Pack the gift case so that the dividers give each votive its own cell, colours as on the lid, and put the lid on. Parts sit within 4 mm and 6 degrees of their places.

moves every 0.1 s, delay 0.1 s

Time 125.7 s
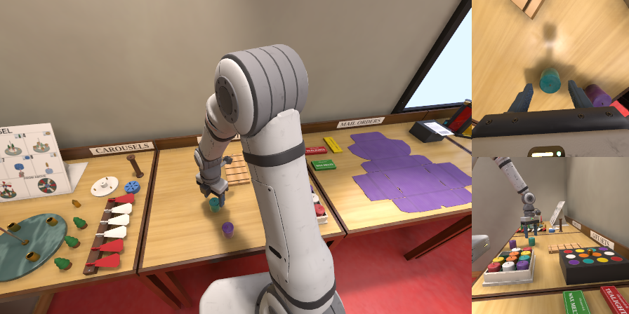C543 R480662360500600500581500442064e509528313

R500512500
R500507500500500500474
hold
hold
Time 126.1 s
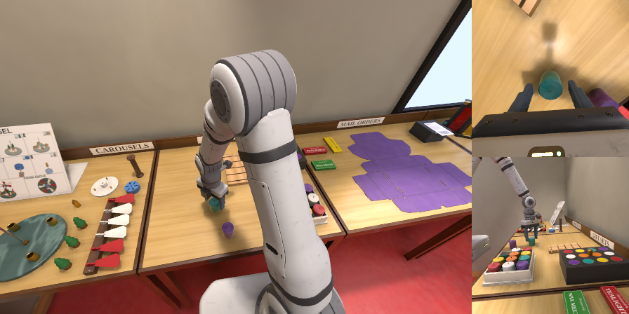C543 R480666361500600500581500442058e507530316

hold
hold
hold
R501499500
R504493499
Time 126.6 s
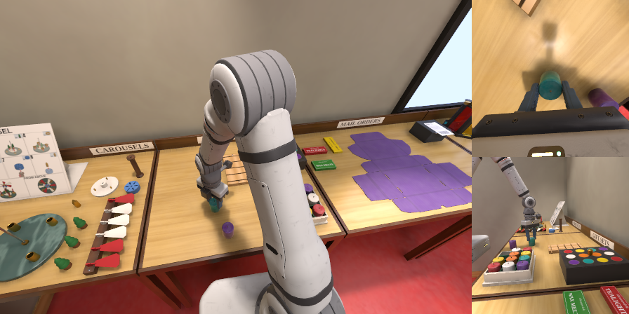C543 R480666360500600500581500442041e507530316

R509486498
R521480496
R535478494
R549476491
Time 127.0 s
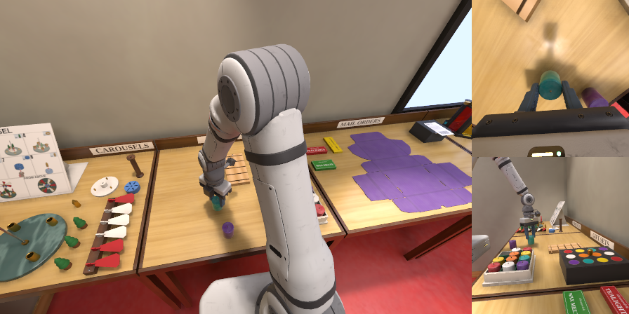C543 R487660359500600500581500442041e514525310

R559476488500500500500
R564477488
R565478488
R565482488
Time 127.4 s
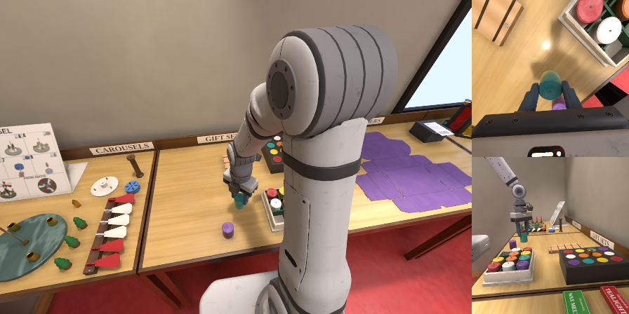C543 R508651356499600500581501442041e525520300

R565488488
R564495488
R561500489
R552506491
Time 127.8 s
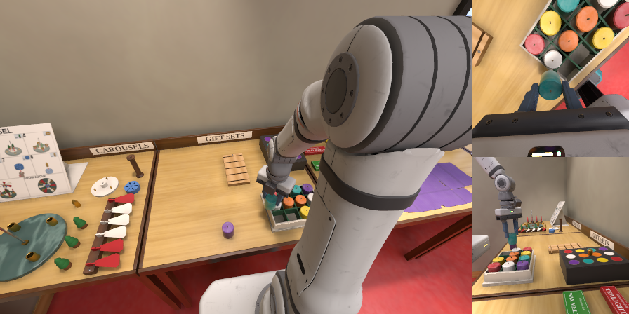C543 R536646350499600500581501442041e535517289

R541510493
R525513495
R512514498500500500500
R504509500
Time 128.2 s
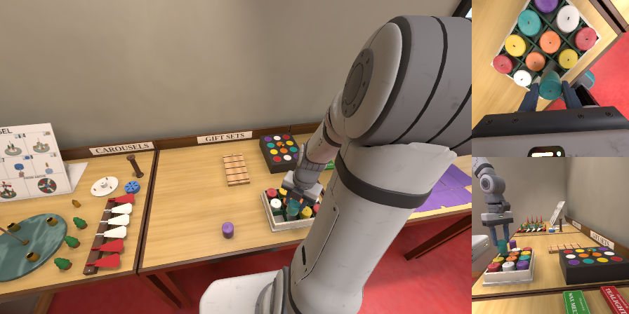C543 R554650347500600500581500442041e540518293

R502503500
hold
hold
R499503501
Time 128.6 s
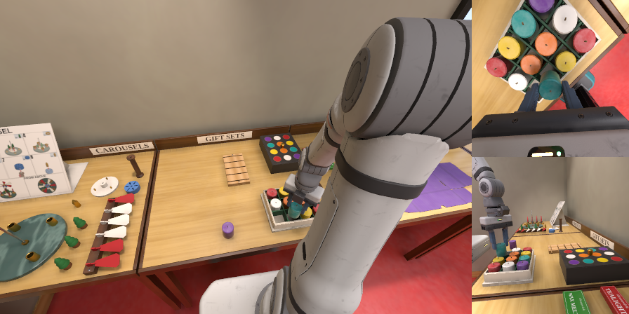C543 R555652347500600500581500442041e541518294

R499506501
R500511500
R500514500
R500516500
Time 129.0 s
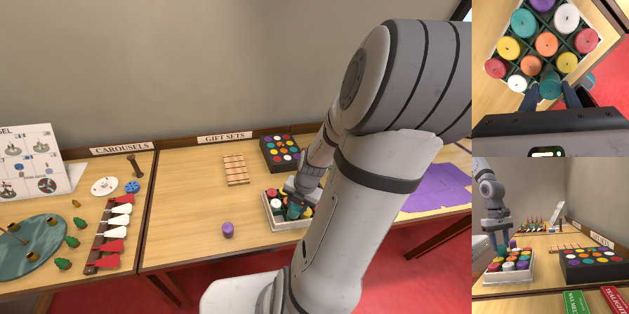C543 R555656347500600500581500442041e542519299

R500515500
R500513499
R500509499
R500505500
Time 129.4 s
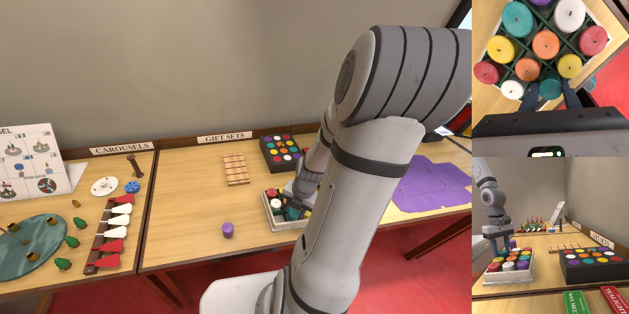C543 R555661347500600500581500442041e543521303

R500502500500500500510
R500501500500500500509
hold
hold
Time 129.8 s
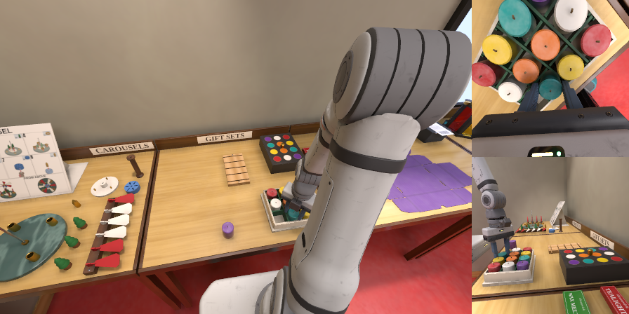C543 R555663347500600500581500442050e544522305

R500499500
R500493500
R499486500
R494483499
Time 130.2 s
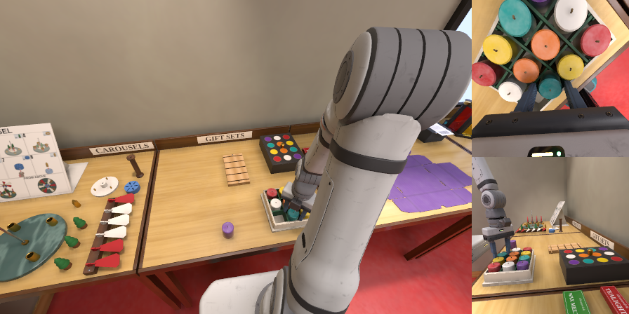C543 R555662347500600500581500442050e543521304

R486485499500500500514
R472489498
R457493496
R444497493
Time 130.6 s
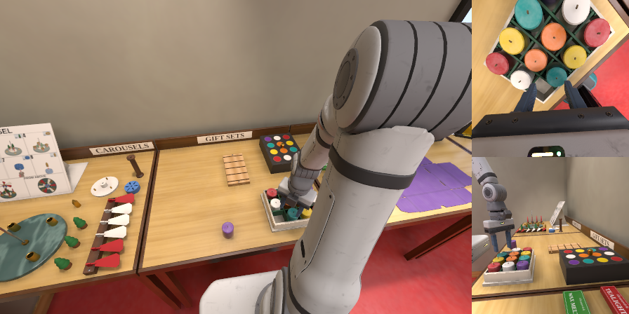C543 R546655346500600500581500442055e537518295

R435501491500500500500
R431503487
R432504483
R437505481
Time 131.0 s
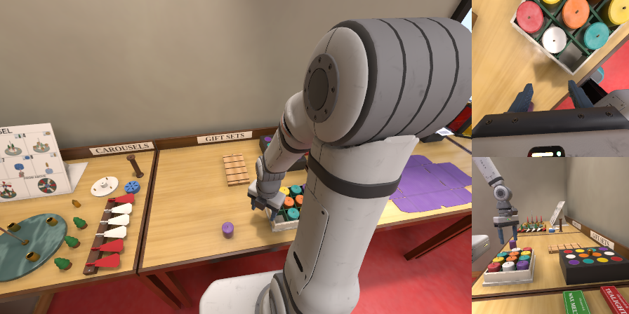C543 R522655343501600500581500442064e530518294

R445505482
R459505486
R474505491
R487503496
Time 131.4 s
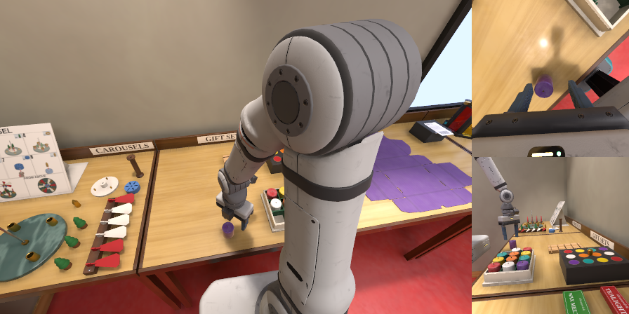C543 R499657335501600500581500442064e522519294

R495501499
hold
R500500500500500500500
hold
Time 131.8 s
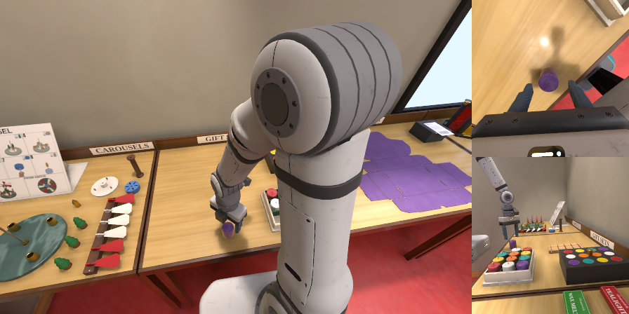C543 R495658334500600500581500442064e520519294

R500500500
hold
R498500500
R496502500
R497506500
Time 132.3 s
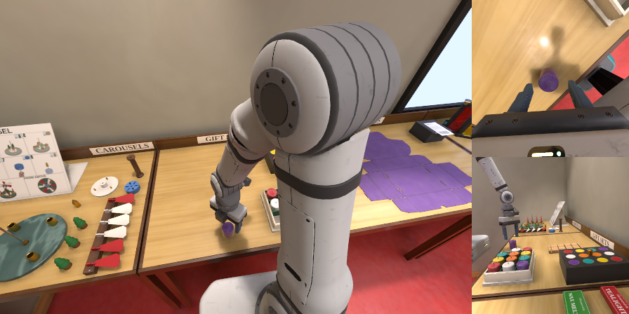C543 R495658334500600500581500442064e520519294

R498511500
R499515500
R500517500
R501513500
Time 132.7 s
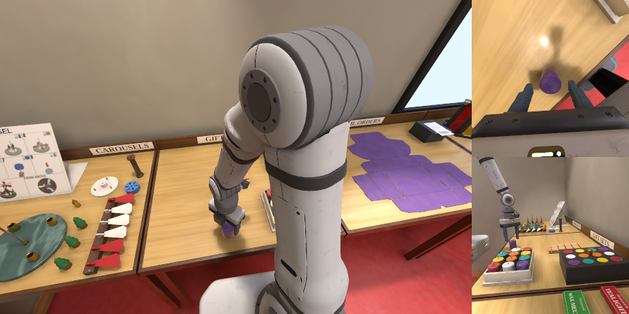C543 R494664334500600500581500442064e515522301

R500507500500500500474
hold
hold
hold
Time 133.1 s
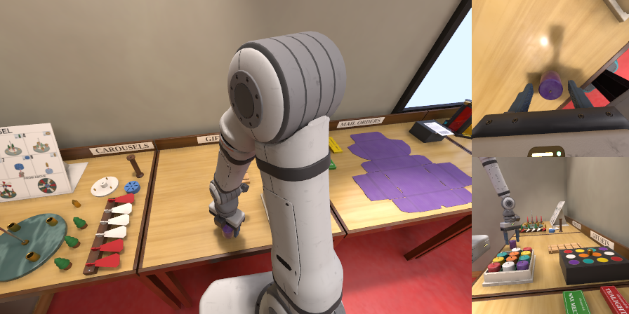C543 R494666334500600500581500442059e514523303

hold
hold
R501499500
R504493501500500500496
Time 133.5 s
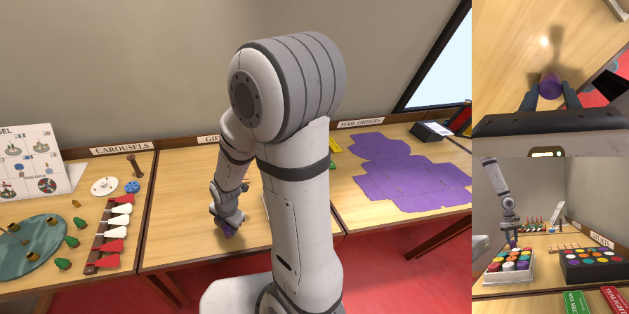C543 R494666334500600500581500442041e514522303

R509486503
R520479508
R532476513
R547475517
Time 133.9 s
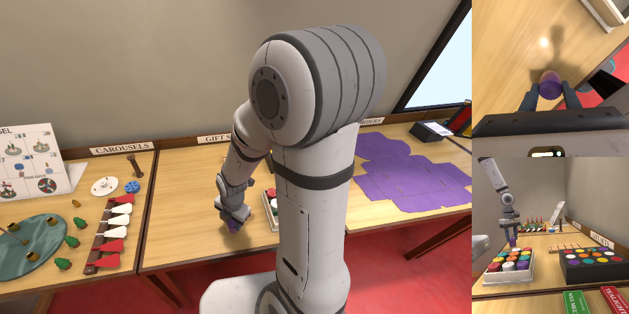C543 R502658338500600500581500442041e522519296

R559476518
R565477515
R565480511
R556490506500500499500
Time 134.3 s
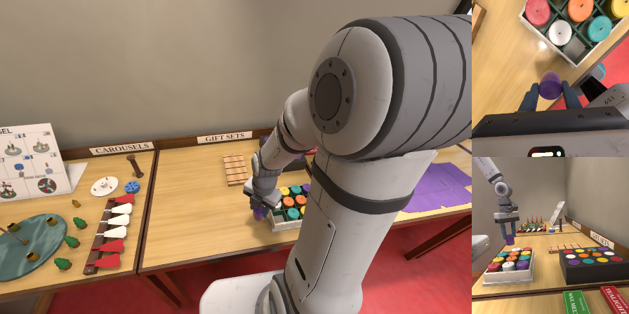C543 R528649344499600500581501442041e533517287

R544500503
R528508502
R515512501
R506509500
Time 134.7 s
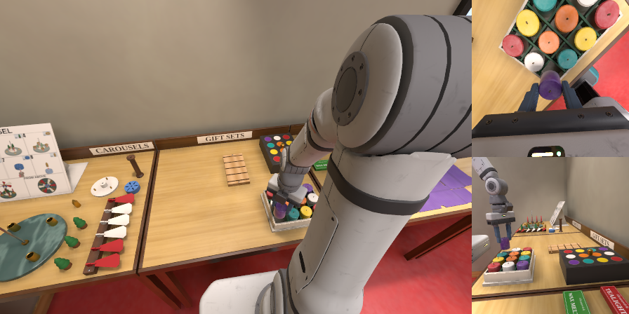C543 R541650345500600500581500442041e536517289

hold
hold
hold
R499503501
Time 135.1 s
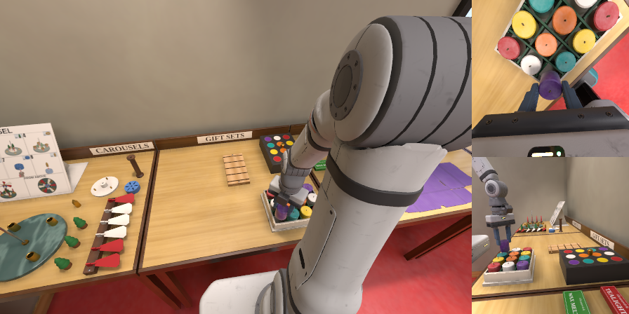C543 R542652345500600500581500442041e536517291

R499507500
R500511500
R500515500
R500516500
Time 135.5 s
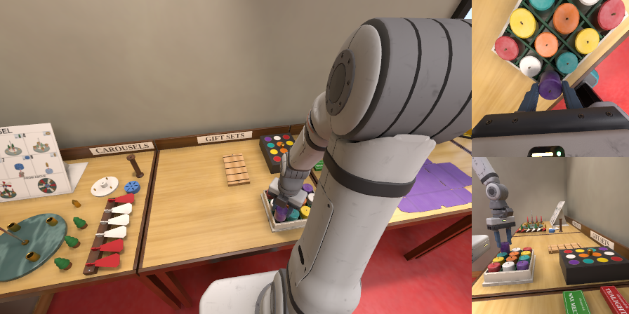C543 R542655345500600500581500442041e537518294

R500515500
R500512500
R500509500
R500505500
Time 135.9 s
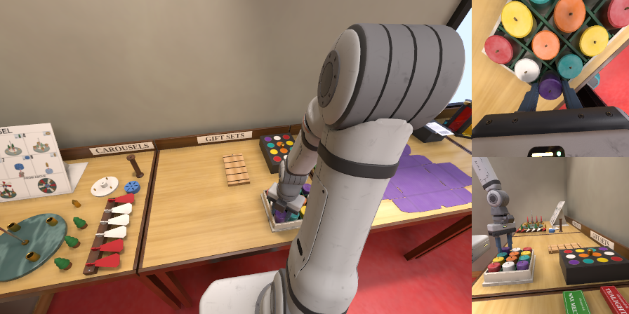C543 R542662345500600500581500442041e538521303

R500503500500500500510
R500501500500500500509
R500500500
hold
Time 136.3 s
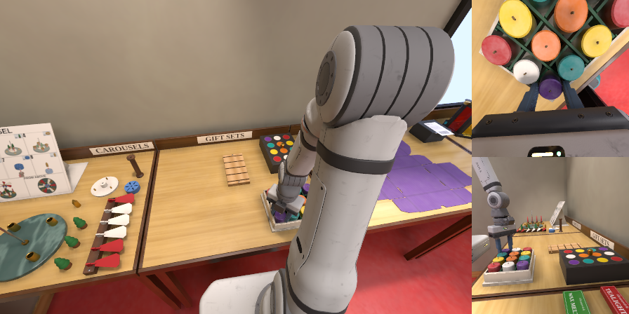C543 R542663345500600500581500442048e538521304

R500499500
R500493500
R500487501
R501484504
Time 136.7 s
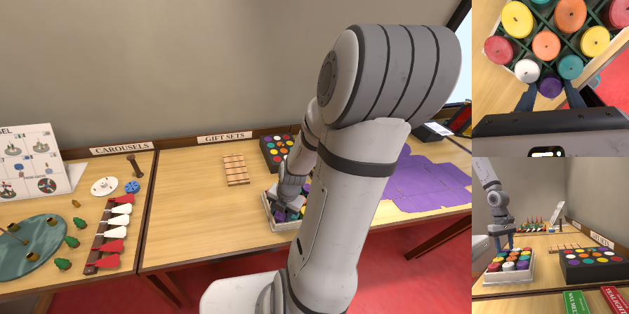C543 R542661345500600500581500442050e538520302

R502485511500500500492
R505489524
R507492536
R509494549
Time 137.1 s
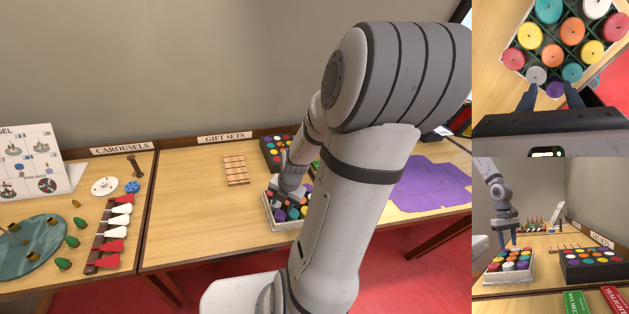C543 R544655355500600500581500442042e538520302

R511495558
R512496562
R512496563
R512496563
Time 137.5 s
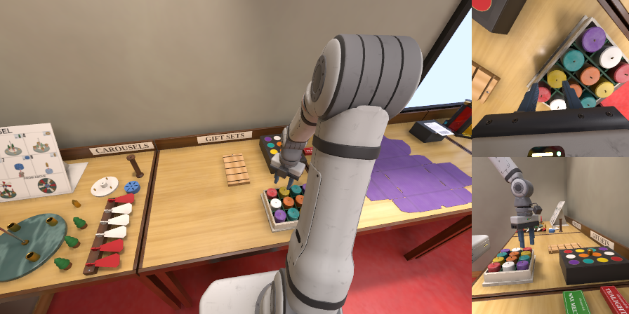C543 R548653377500600500581500442042e540525313

R512496562
R512496562
R512496563
R512496563
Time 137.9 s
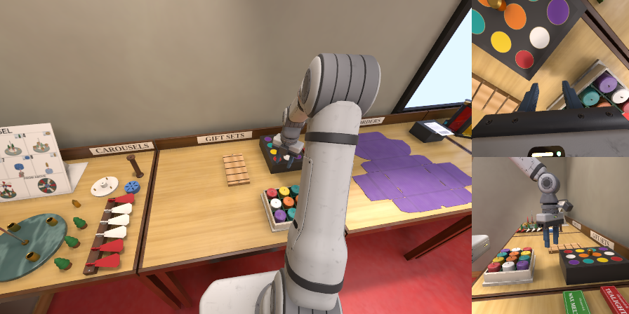C543 R554651407500600499581500442042e543537333

R512497562
R511498557
R510499550
R507500537
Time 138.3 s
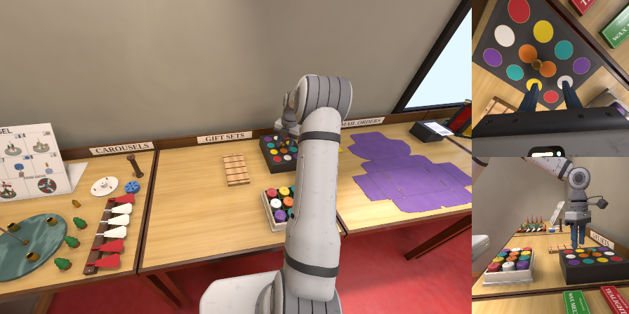C543 R558650431500600499581499442042e546553348

R505500524
R502500512
hold
hold
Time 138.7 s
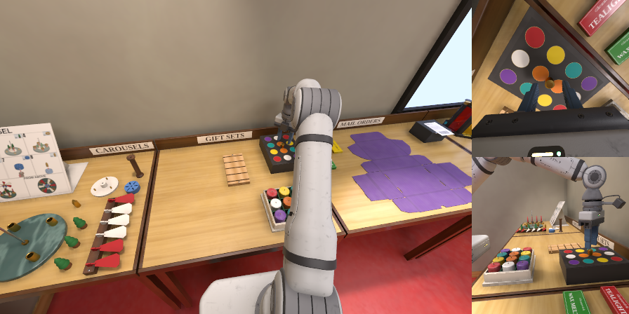C543 R560650438500600500581500442042e547558352

hold
R499505499
R497511498
R498516498
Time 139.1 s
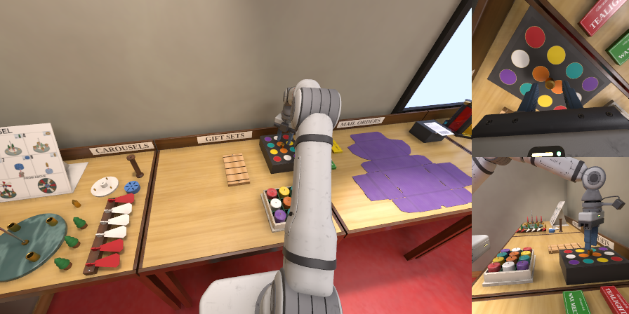C543 R559652438500600500581500442042e547558352

R499516499
R500512500
R500507500500500500460
R500502500500500500460
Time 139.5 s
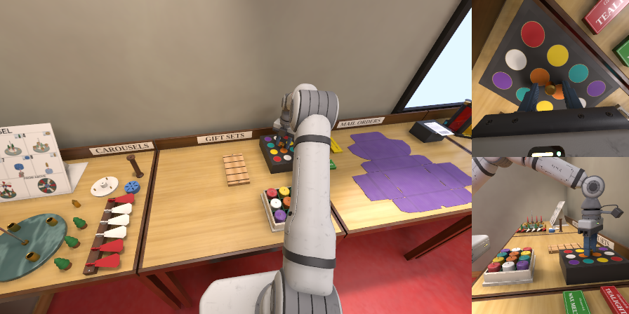C543 R559658437500600500581500442042e546560353

R500500500500500500460
R500500500500500500468
hold
hold
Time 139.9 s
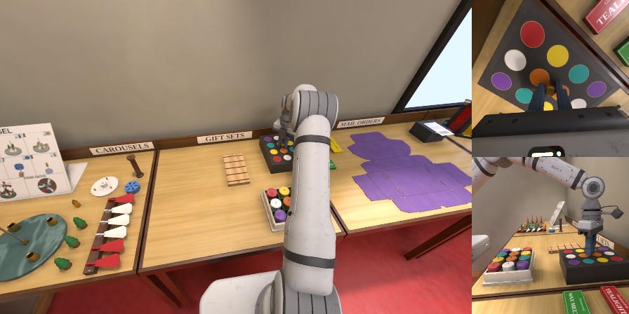C543 R559658437500600500581500442019e547561354

R500498500
R500491499
R500480497500498500500
R500469488500493500500
R500463475500486501500
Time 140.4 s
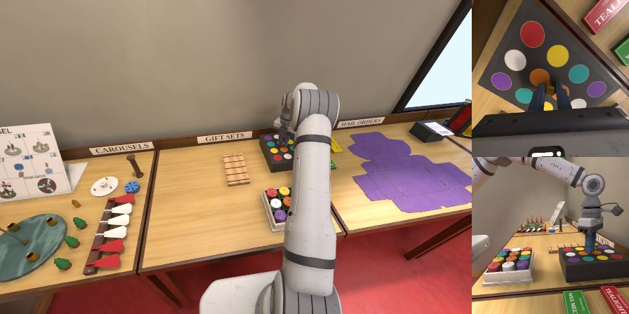C543 R559653436500600500583500444019e546556350

R500464458500476501500
R500468445500468500500
R500479435500464500500
R499489431499461500500
